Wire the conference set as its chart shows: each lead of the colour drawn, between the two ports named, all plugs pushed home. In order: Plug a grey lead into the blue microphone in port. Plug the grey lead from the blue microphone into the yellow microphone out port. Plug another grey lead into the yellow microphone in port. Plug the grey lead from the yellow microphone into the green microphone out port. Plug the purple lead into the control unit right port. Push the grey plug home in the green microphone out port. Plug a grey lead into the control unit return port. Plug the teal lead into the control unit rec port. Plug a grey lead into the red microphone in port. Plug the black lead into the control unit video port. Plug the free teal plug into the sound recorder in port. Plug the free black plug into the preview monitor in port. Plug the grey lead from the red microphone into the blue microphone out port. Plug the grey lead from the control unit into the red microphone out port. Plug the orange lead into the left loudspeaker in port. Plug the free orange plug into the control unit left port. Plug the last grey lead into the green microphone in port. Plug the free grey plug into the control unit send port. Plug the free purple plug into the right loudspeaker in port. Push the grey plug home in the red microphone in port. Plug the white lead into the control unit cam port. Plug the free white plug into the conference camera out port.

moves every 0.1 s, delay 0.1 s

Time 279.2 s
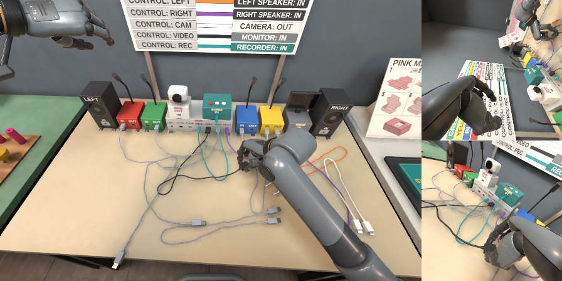C550 R529634334486598488467507594004t516534623i525564625m506545563r486542556e587616243 L435549364505568573405527481019t517478623i526429625m506456575r487460567e376525246 E500550

R506526511500490500500
R503522504
R501517500
R500511499t507522492i498478491
R500505500501500500500t506514495i499485495r500501500
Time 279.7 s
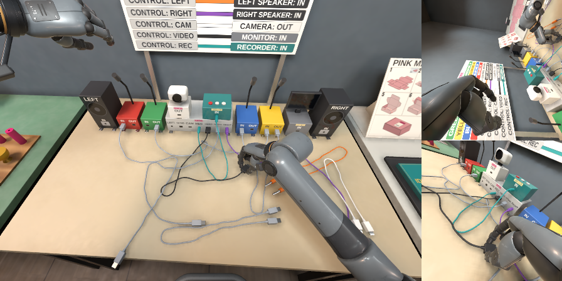C550 R531645337487598486456507589004t516534623i525564625m506545563r486542556e589614244 L435549364505568573405527481019t517478623i526429625m506456575r487460567e376525246 E500550

R500503500t506511497i499489497
Rt505515495i499486495
Rt504518494i499484495
Rt503521492i498482493
R500502499503500497500t503519493i499483494
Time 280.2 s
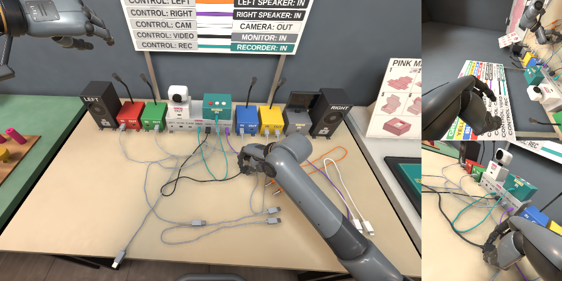C550 R531645338487598487456506589005t518532624i525563625m506545563r486543556e589614244 L435549364505568573405527481019t517478623i526429625m506456575r487460567e376525246 E500550

R499502498508501492500t503517495i499485495
R498502497512501488500t504513496i499488496
R497502496513500486500t503511497i499490497
R497502497514500486500t502510497i499491497
R498503497514501487500t502508498i499492498
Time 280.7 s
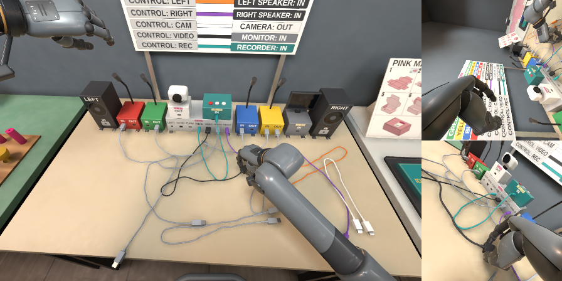C550 R531645337505600506456497590005t518533623i525564625m506545563r486543556e589615240 L435549364505568573405527481019t517478623i526429625m506456575r487460567e376525246 E500550

R498503497514501487500i499493498
R498504497514500486500t502507498m500500501r500499500
R499505497513500487500t502506499i499493498r500499501
R499505497514501487500m500500502
R499505498514501487500r500500501e498501491
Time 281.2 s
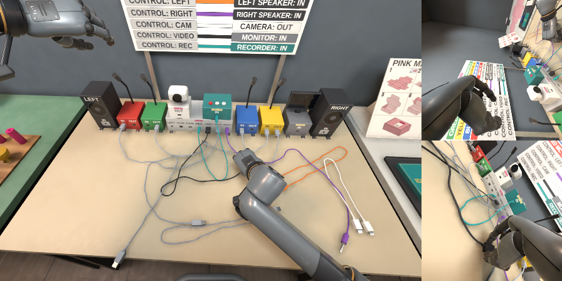C550 R530645337528591531454485588005t518534623i525565625m506545564r486542557e586617234 L435549364505568573405527481019t517478623i526429625m506456575r487460567e376525246 E500550

R498505498514500487500r500500501
R499506498514500487500m500499501
R498506498514500487500
R498505498511500489500t502504499r500499501
R500504499i499494498m500500501
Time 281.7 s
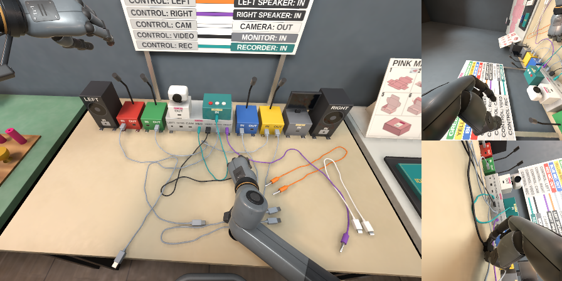C550 R530645336548571552450474582004t517534623i525565625m506544566r487542558e584617230 L435549364505568573405527481019t517478623i526429625m506456575r487460567e376525246 E500550

hold
hold
hold
hold
R502492500t504509497i499486496m500500501r500500501
R502480501500500500500t505518494i498478492
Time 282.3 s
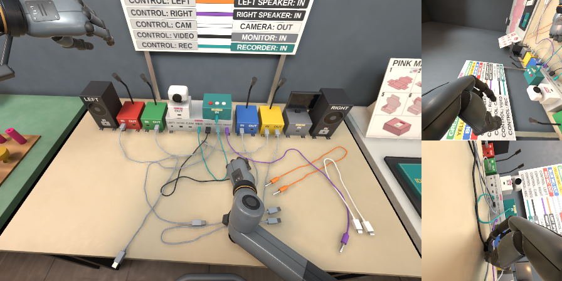C550 R530645336550568554449473582004t516534623i525566625m506544567r487541559e584617230 L435549364505568573405527481019t517478623i526429625m506456575r487460567e376525246 E500550

R503467501501499500500t504521492i498477491m500500499r500501499
R505459502500498500500t503515495i499485495m500500497r500501498e509496507
R516458506500494500500t503512497i499489497
R528461512500489500500m500501498r500501498
R539470516500486500500t503513496i499487496
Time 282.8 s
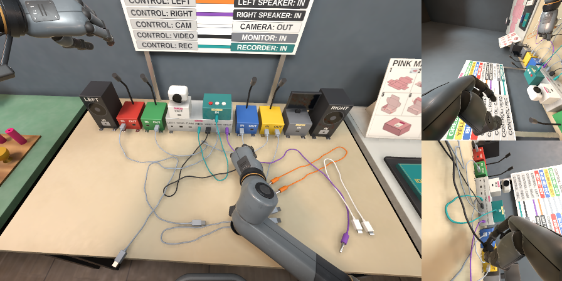C550 R533628338547568556445473579004t517533623i525564625m506544565r487542558e589615232 L435549364505568573405527481019t517478623i526429625m506456575r487460567e377525246 E500550

R544478519501484500500t503515495i499483495
R547486520501483499500t503518494i498481493
R547493520500483499500t503520493i498479492
R547502521500483500500t504523491i498477490
R546508521500484500500t505525490i498475489
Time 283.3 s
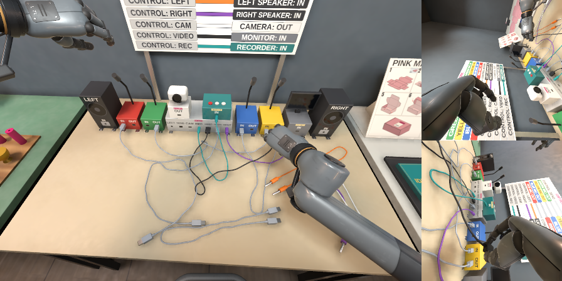C550 R557618348529568567424474560004t517534623i525564625m506545564r486543556e615592231 L435549364505568573405527481019t517478623i526429625m506456575r487460567e376525246 E500550

R547515521500485500500
R545520521500486501500
R541523521500487501500t505522491i498477491m500500499
R536523520500488500500t505520492i498480492
R525524519500492500500t505522492i498477491
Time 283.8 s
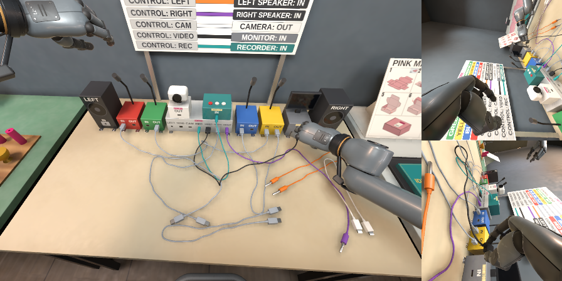C550 R582626360509568573411473537004t516534623i525564625m506545564r486543556e625571237 L435549364505568573405527481019t517478623i526429625m506456575r487460567e376525246 E500550

R514524518500496500500t505516495i499484494
R504520515t505513496i499486495
R501516511t504511497i499488497
R500511507i499488496
R500506504
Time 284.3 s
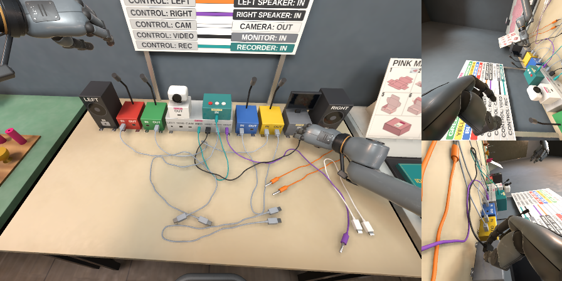C550 R589637369504568573408473530005t518533623i525564625m506545563r486543556e623574248 L435550364505568573405527481019t517478623i526429625m506456575r487460567e376525246 E500550

R500503502499500500500
Rt502513496
hold
hold
hold
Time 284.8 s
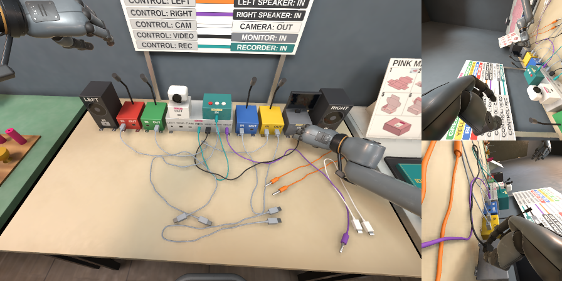C550 R589639370504568573408473530005t517533624i525564625m506545563r486543556e622574250 L435550364505568573405527481019t517478623i526429625m506456575r487460567e376525246 E500550

hold
hold
hold
hold
hold
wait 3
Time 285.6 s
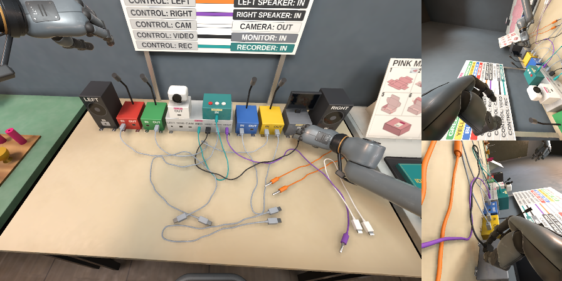C550 R589639370504568573408473530005t517533623i525564625m506545563r486543556e622574250 L435550364505568573405527481019t517478623i526429625m506456575r487460567e376525246 E500550

R499500501494497501500
R499501503487494502500
R501500504484494502500t503514496i499487496
R503501503484494502500t504516495i499485495
R503500502485494501500t504519494i499482494
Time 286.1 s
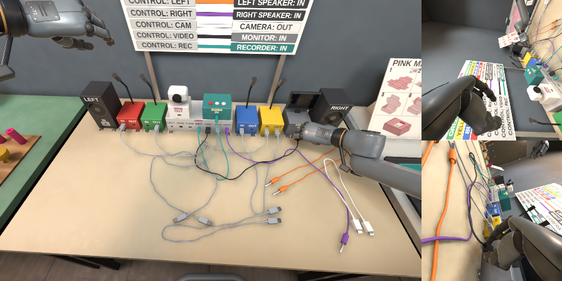C550 R589639371498578562407476528005t517533623i525564625m506545563r486543556e622566259 L435550364505568573405527481019t517478623i526429625m506456575r487460567e376525246 E500550

R503500502486495501500t504521492i498480492
R502500502490497500500t504523491i498477491
R500500501495498500500t504521492i498479492
Rt504513496i499486495
Rt504511497i499488496
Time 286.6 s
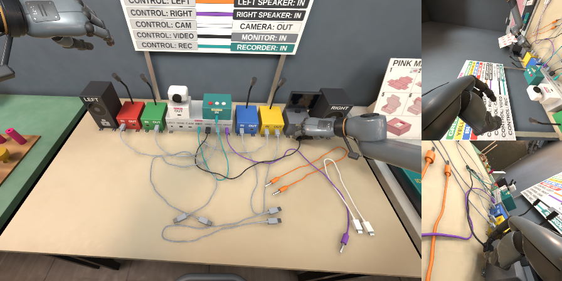C550 R591639371493589545406479526004t517534623i525564625m506545563r486543556e619560269 L435550364505568573405527481019t517478623i526429625m506456575r487460567e376525246 E500550

hold
hold
R500500500t502512496
hold
hold
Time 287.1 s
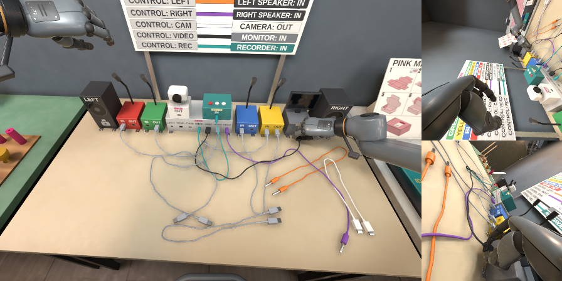C550 R591639371493589545406479526005t518533624i525564625m506545563r486543556e619560269 L435550364505568573405527481019t517478623i526429625m506456575r487460567e376525246 E500550

hold
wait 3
R500499500
R501498502500500498500
R502496504500499497500
R502497504500499497500 L500500500
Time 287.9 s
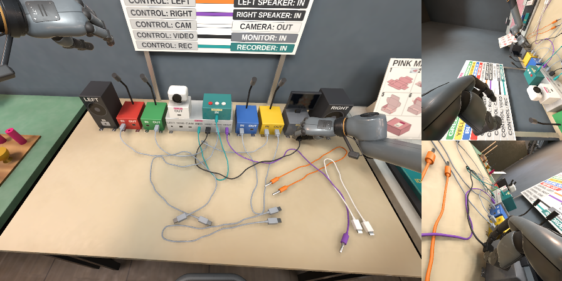C550 R591639372494589545405480526005t517533623i525564625m506545563r486543556e619560270 L435550364505568573405527481019t517478623i526429625m506456575r487460567e376525246 E500550

R501499504500500499500
R501500505
R500501505
R500500504
R501500503t502515495i499486495
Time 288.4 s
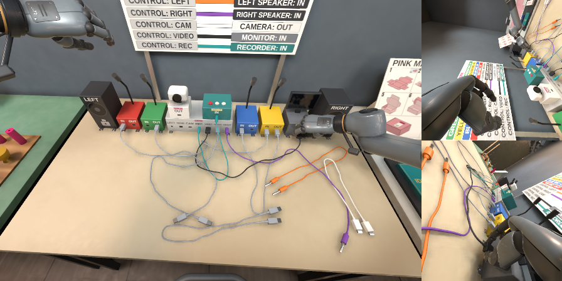C550 R591638374495589545405482525005t518533623i525564625m506545563r486543556e618560272 L435549364505568573405527481019t517478623i526429625m506456575r487460567e376525246 E500550

R501500503t502517494i498483494
Rt502520493i498481493
Rt503522492i498478492
Rt503524491i498476490
Rt504525490i498475489
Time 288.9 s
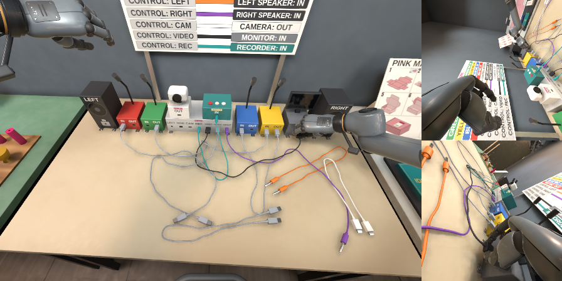C550 R592638375495589545405482525005t517533623i525564625m506545563r486543556e618560272 L435549364505568573405527481019t517478623i526429625m506456575r487460567e376525246 E500550

hold
Ri498476490
R499500502500500499500
R499500502502500498500
R499500503507500498500
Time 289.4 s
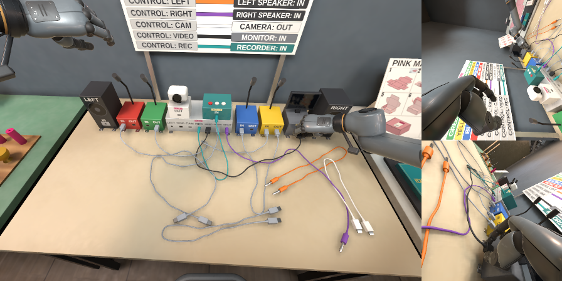C550 R592638375496589545405483525004t517533623i525563625m506545563r486543556e618560272 L435549364505568573405527481019t517478623i526429625m506456575r487460567e376525246 E500550

R500501505512500499500
R500501506514501499500
R500501508512501499500
R501500510508500500500
R501500512
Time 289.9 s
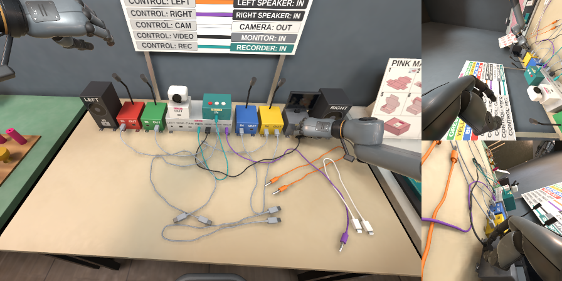C550 R591639376498581559404482522004t518533623i525564625m506545563r486543556e620564267 L435549364505568573405527481019t517478623i526429625m506456575r487460567e376525247 E500550

R501500513t502525490 L499502503
R501499513
hold
hold
R500498503
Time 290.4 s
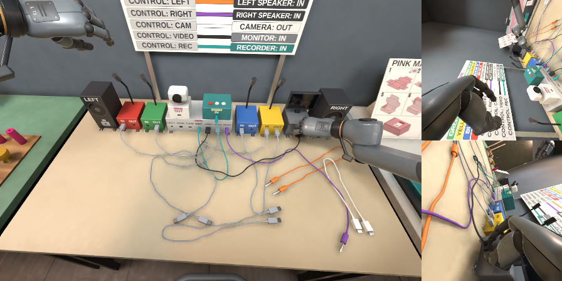C550 R591639377498579561404481521004t517534623i525563625m506545563r486543556e619566267 L435549364505568573405527481019t517478623i526429625m506456575r487460567e376525246 E500550

R499496499
R500497497 L501501502
R499497496
hold
hold
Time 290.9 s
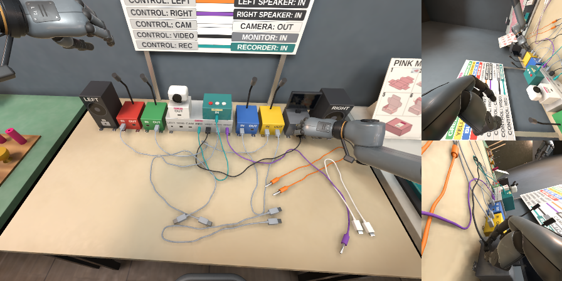C550 R592639375498579562404481522004t516534623i525564625m506545563r486543556e620565265 L435550364505568573405527481019t517478623i526429625m506456575r487460567e376525245 E500550

R499497497500500500500 L500499499
hold
Rt504519494i499481493
Rt501506498i499493498
Rt500499500i500501500
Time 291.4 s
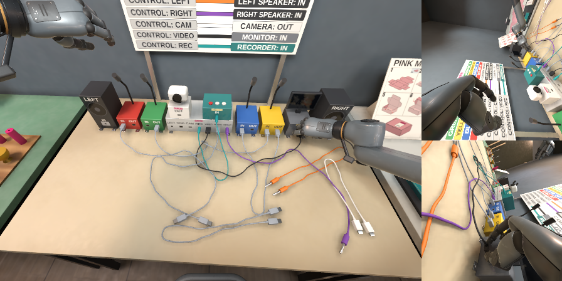C550 R592639375499579561404481522004t515534623i525564625m506545563r486543556e620565264 L435550364505568573405527481019t517478623i526429625m506456575r487460567e376525246 E500550

R499498498t500499500i500501500 L499499498
Rt500499500i500502500
Rt500498500i500502500
Rt501496500i501503500
hold
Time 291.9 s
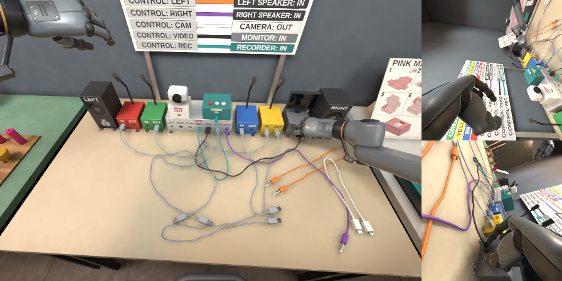C550 R591638375498579562404481522009t515531623i525567625m506545563r486543556e621565265 L435549364505568573405527481019t517478623i526429625m506456575r487460567e376525246 E500550

Rt501495500i500501500m500499504r500498504
Ri500499500m500498507r500497506
R499498499t501498500m500499508r500497507 L499500500
R499491495t501499500m500500506r500499506 L499500500
R500484489t501501500i500498499m500501506r500500505 L500500500
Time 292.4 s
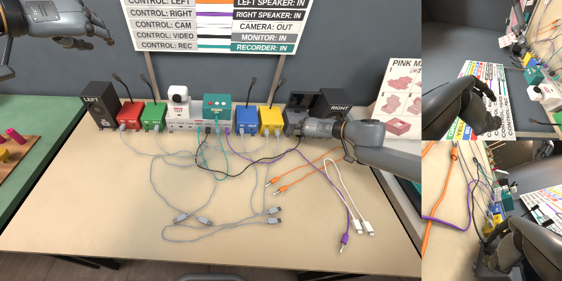C550 R591638375498579562404481522013t516526623i525568625m506543570r487540563e621564265 L435550364505568573405527481019t517478623i526429625m506456575r487460567e376525246 E500550

R500475481i500499500
R497471475500499500500m500500502
R489474471501494500500
R480480469501488500500
R474487473501484501500
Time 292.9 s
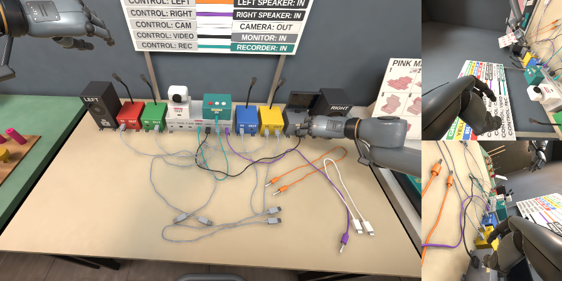C550 R588625363495578562403481516012t517527623i525567625m506544575r487540567e626553255 L435549364505568573405527481019t517478623i526429625m506456575r487460567e376525246 E500550

R471494479501482501500
R470498481501481501500
R470499481501481501500
R470498481501481501500
R469497481501481501500
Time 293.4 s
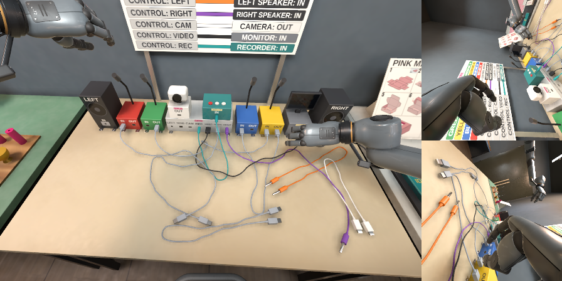C550 R571622351474577559404480483012t517527623i525567625m506544575r487540567e626550253 L435550364505568573405527481019t517478623i526429625m506456575r487460567e376525246 E500550

R470498481500482501500
R470498481500482502500
R470498481500482502500
R469498482501481502500
R470498482501481501500
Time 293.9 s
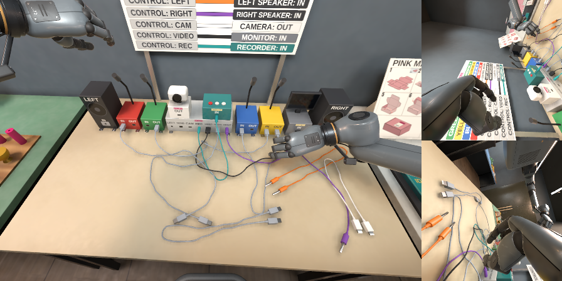C550 R553620340453575547416478451012t517527623i525567625m506544575r487540567e625553258 L435550364505568573405527481019t517478623i526429625m506456575r487460567e376525246 E500550

R469499482500482501500
R468500481500482501500
R468500481500482502500e491507519
R468499481500482502500
R467500481500482502500
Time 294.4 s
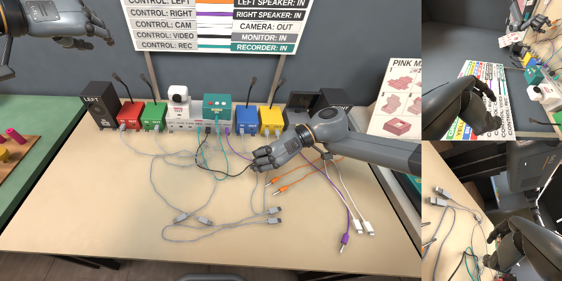C550 R534620329438573528438477425012t517527623i525567625m506544575r487540567e621557267 L435549364505568573405527481019t517478623i526429625m506456575r487460567e376525246 E500550

R466501481500482501500
R466501481500482501500
R466502480499482502500
R465503480499481502500
R464503480500481501500
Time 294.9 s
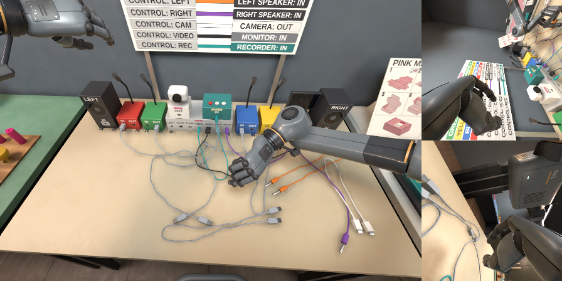C550 R515621318430571505469475408012t517527623i525567625m506544575r487540567e612564280 L435549364505568573405527481019t517478623i526429625m506456575r487460567e376525246 E500550

R463503480500482501500
R463504480499482501500
R463505480499482502500
R464511480500484502500
R466517481500486501500
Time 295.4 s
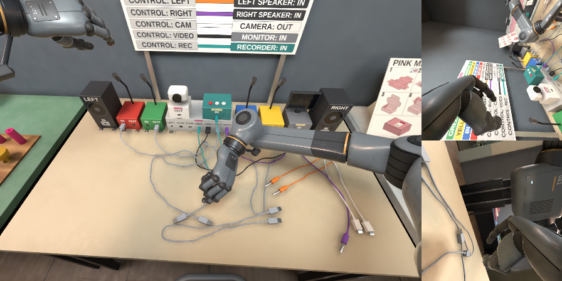C550 R494623306430569479503474404012t517527623i525567625m506544575r487540567e595571294 L435549364505568573405527481019t517478623i526429625m506456575r487460567e376525246 E500550

R472521484500489500500
R479523488500493500500
R486520491500496501500
R491514494
R496508497500499500500
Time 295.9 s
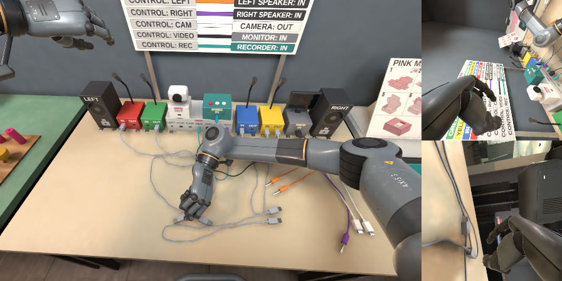C550 R482634299434568468518473405012t517527623i525567625m506544575r487540567e578579300 L435549364505568573405527481019t517478623i526429625m506456575r487460567e376525246 E500550

R498503499
R499501500
hold
hold
hold
R499506500500501500500
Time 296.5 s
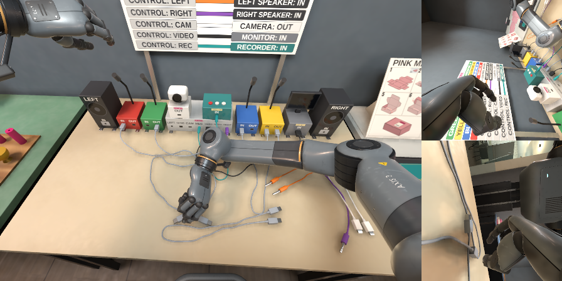C550 R481636298434568467519473406012t517527623i525567625m506544575r487540567e576580300 L435549364505568573405527481019t517478623i526429625m506456575r487460567e376525246 E500550

R497512499500502500500
R497514498
R497513499500501500500
R499512499
R500510499
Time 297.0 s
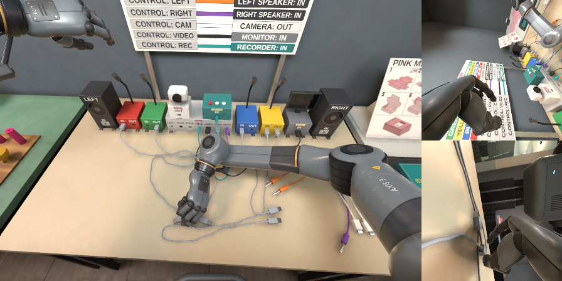C550 R480642298434568469517473405012t517527623i525567625m506544575r487540567e575583299 L435549364505568573405527481019t517478623i526429625m506456575r487460567e376525246 E500550

R500507500
R500505500t500499501
Rt501498501
Rt502497501
Rt502503501i499494500
hold
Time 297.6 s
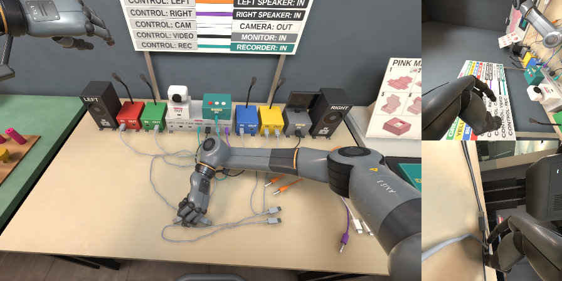C550 R480645298433568469517474405010t515528623i525567625m506544575r487540567e574584298 L435549364505568573405527481019t517478623i526429625m506456575r487460567e376525246 E500550

Rt502504500i499494499
Rt502506500i499494500
Ri499495500
Rt503502500i500499500
Rt504513496i499487495m500500499r500500499
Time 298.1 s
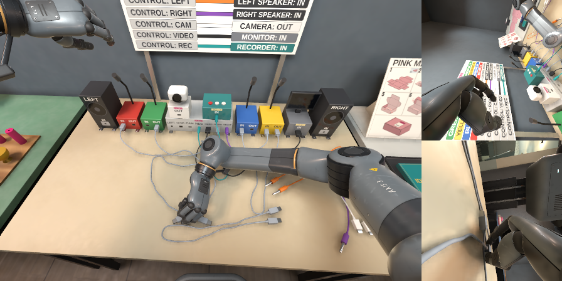C550 R480645298433568470517474405003t514532624i525560626m506544575r487540567e574584298 L435549364505568573405527481019t517478623i526429625m506456575r487460567e376525246 E500550

Rt505524492i498477490m500500497r500500497
Rt506530488i498471486
Rm500500497r500500497
Rm500500497r500500497
Rm500500497r500500497
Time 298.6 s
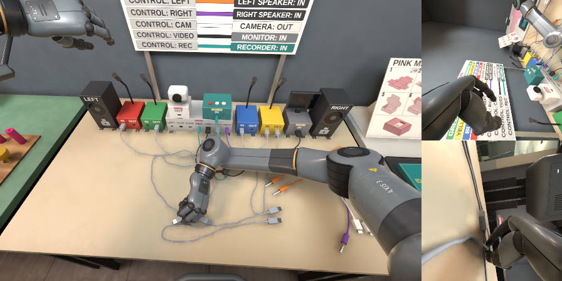C550 R480645298434568469517473405000t512535623i524558625m506544572r487540564e574584298 L435549364505568573405527481019t517478623i526429625m506456575r487460567e376525246 E500550

Rt509527489m500500497r500500497
hold
Rm500500497r500500497
R500495500500501500500
R500484500m500500497r500501498
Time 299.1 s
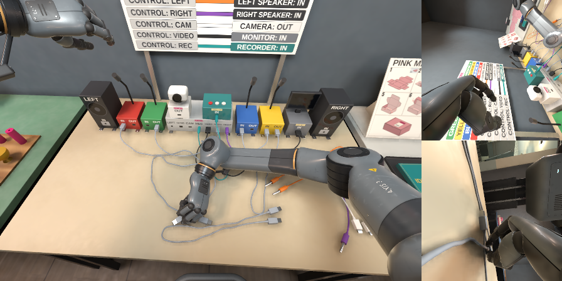C550 R480645298434568469517473405000t510536623i524557625m506544567r487540560e574584298 L435549364505568573405527481019t517478623i526429625m506456575r487460567e376525246 E500550

R500471500500502500500
R501461501500503500500e516480505
R505456503500506500500m500501498r500501499
R511456509500511500500
R515463514500516500500
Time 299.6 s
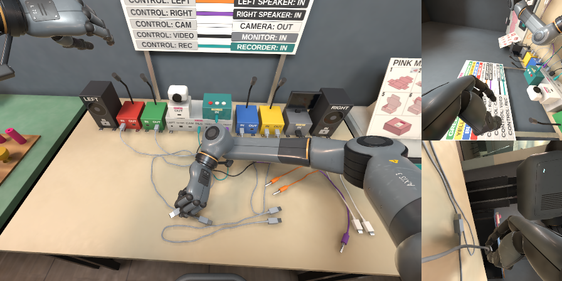C550 R481629299432569474511473404000t509536623i524557625m506544564r487541557e582576300 L435549364505568573405527481019t517478623i526429625m506456575r487460567e376525246 E500550

R518473516500518500500
R520481517500519501500
R520487518499519501500
R519490519499519501500
R519491519500518500500
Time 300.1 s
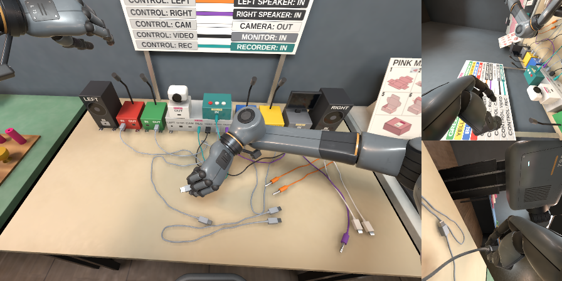C550 R490614308427568498478473406000t509536623i524557625m506545563r487542557e600569291 L435549364505568573405527481019t517478623i526429625m506456575r487460567e376525246 E500550

R519493519500518500500
R518493519500519500500
R519494518500519500500
R519496519500519500500t512527489r500501500
R519497519500519501500
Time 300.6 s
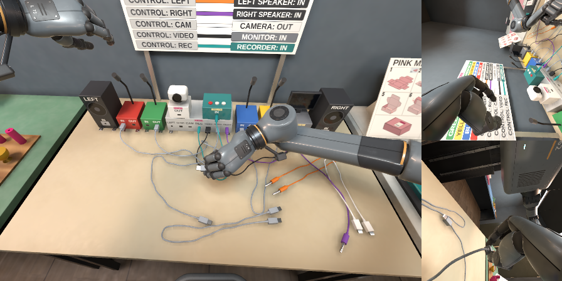C550 R501610320431569523447473420000t509536623i524557625m506545563r487542557e612565279 L435549364505568573405527481019t517478623i526429625m506456575r487460567e376525246 E500550

R519498520500519501500
R519500520500519500500
R518501520501519500500
R519503521501519500500
R520504521500519500500
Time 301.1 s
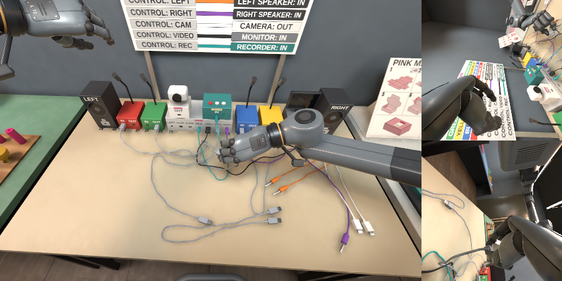C550 R512610331444568546422473444000t510536623i524557625m506545563r486543557e619562268 L435549364505568573405527481019t517478623i526429625m506456575r487460567e376525246 E500550

R519506521500519500500
R519508522500519500500
R519510523500519501500
R520512522501519500500
R520513523501519500500
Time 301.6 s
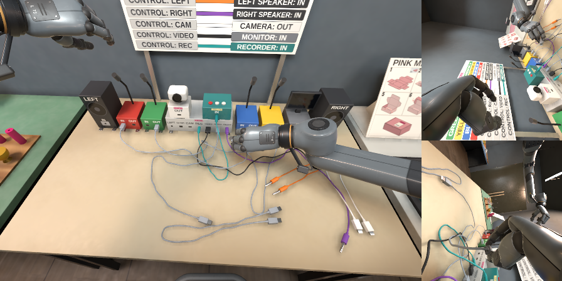C550 R524614344463569563407473475000t510536623i524557625m506545563r486543557e622563261 L435549364505568573405527481019t517478623i526429625m506456575r487460567e376525246 E500550

R520514523501519500500
R520514523500519500500
R520514524500520500500
R520516525501520500500
R518520526501518500500
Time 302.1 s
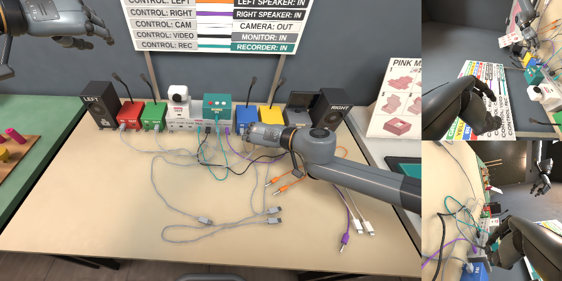C550 R536622357488569572404473510000t510536623i524557625m506545563r486543557e621571258 L435549364505568573405527481019t517478623i526429625m506456575r487460567e376525246 E500550

R515524526500514500500
R509526522500508500500
R504524517
R501519512
R500513508
